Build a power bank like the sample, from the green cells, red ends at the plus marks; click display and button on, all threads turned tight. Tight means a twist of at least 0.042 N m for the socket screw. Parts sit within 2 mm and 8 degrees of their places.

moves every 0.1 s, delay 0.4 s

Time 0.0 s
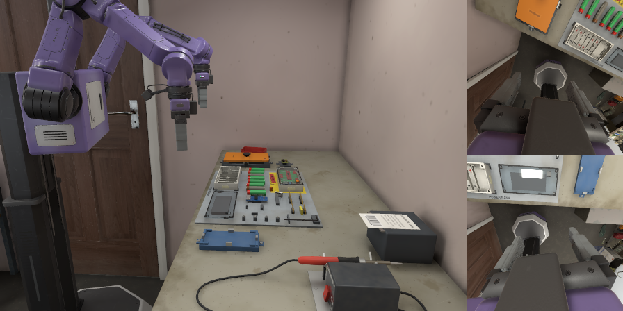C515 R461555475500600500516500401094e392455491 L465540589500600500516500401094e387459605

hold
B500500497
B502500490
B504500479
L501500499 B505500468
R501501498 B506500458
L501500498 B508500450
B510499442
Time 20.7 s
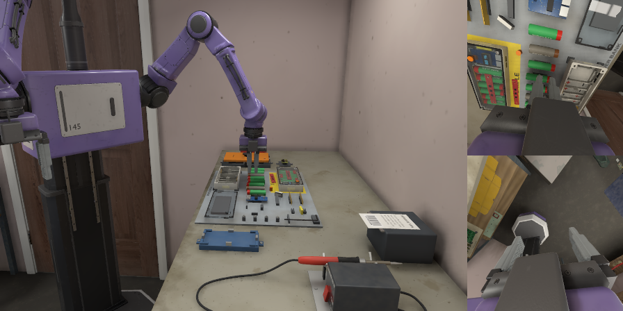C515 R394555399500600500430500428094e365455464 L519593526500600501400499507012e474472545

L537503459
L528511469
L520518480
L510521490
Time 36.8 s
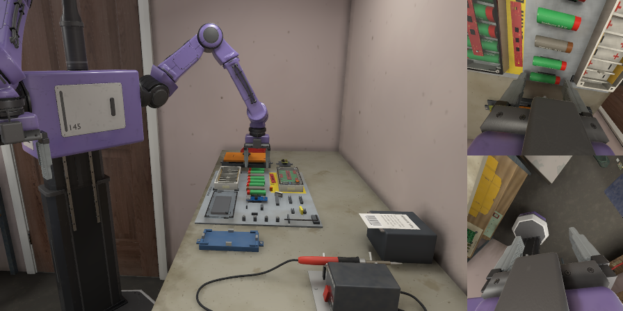C515 R394555399500600500430500428094e365455464 L521601570500600500400500508075e475476573

L500506500
L499507500
L500505500
hold
hold
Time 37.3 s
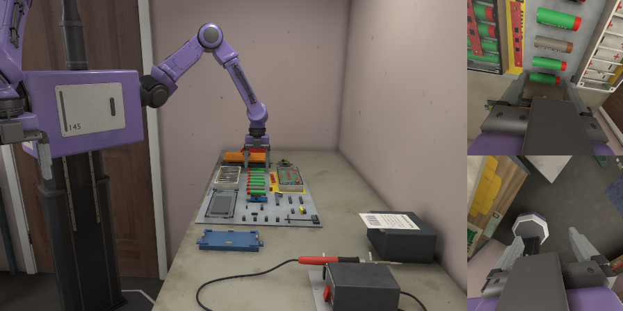C515 R393555399500600500430500428094e365455464 L521602570500600500400500508075e476476573

hold
L499500500500500500494
hold
hold
L500500500500500500494
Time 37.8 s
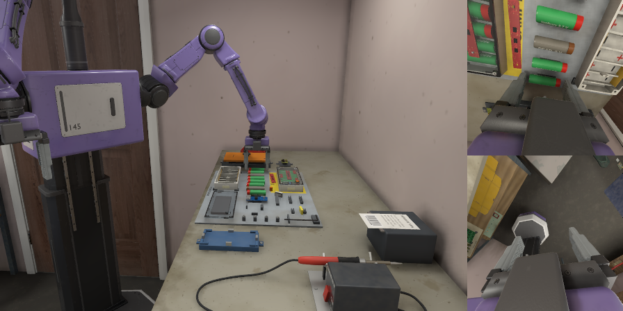C515 R394555399500600500430500428094e365455464 L521603570500600500400500508075e477477573

hold
L500500500500500500494
hold
L500500500500500500494
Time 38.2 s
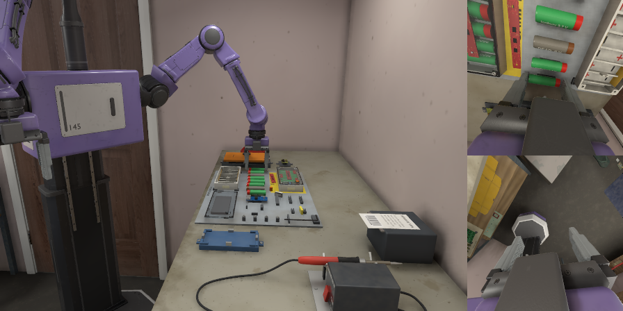C515 R394555399500600500430500428094e365455464 L521603570500600500400500508064e476477573

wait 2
L499491499500498500500
L498483499500493500500
L494477499500481500500
L490477498500467500500
L486481498500455500500
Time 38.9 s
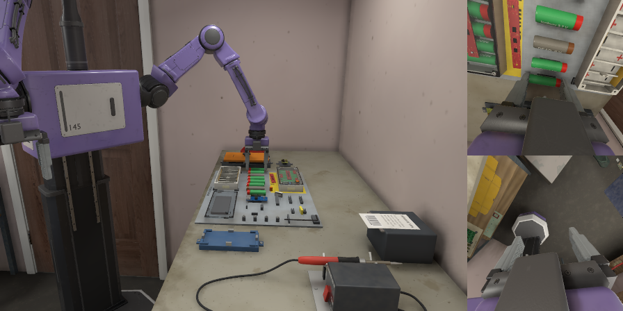C515 R394555399500600500430500428094e365455464 L521603570500600500400500507063e476477573

L485487497500449500500
L484493497500447500500
L484497497500446500500
L483499497500446500500
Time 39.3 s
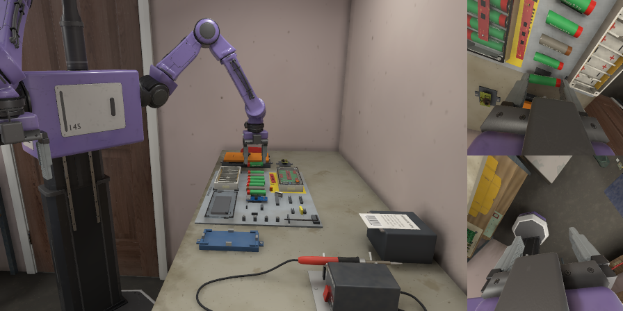C515 R393555399500600500430500428094e365455464 L518595569500600500404500473063e471470568

L484499498500446500500
L484499498500446501500
L484499497500446501500
L483500497500446500500
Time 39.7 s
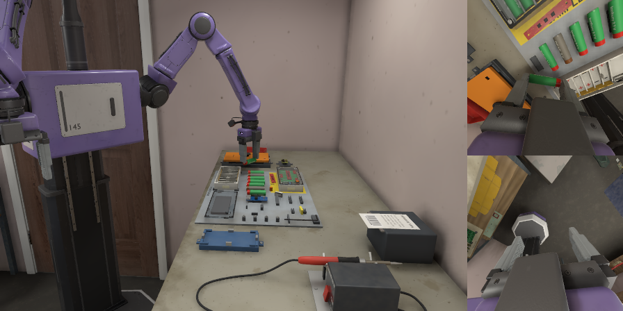C515 R394555399500600500430500428094e365455464 L512593568501600500442500419063e469467559

L483500497500446500500
L483500498500446500500
L484500498500446500500
L484500498500446500500
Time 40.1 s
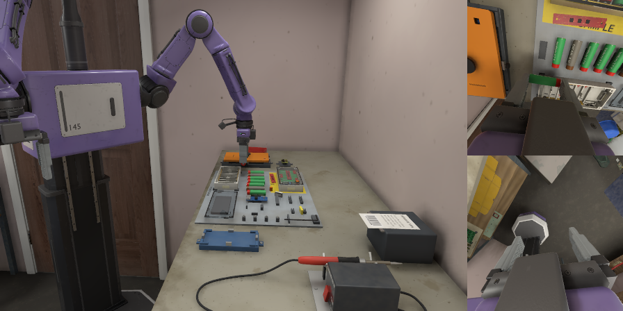C515 R394555399500600500430500428094e365455464 L506593567500600500505500400063e468465550

L483500497500446500500e496501478
L484501497500447500500e497502479
L485504497500450500500e499504482
L488509498500459500500
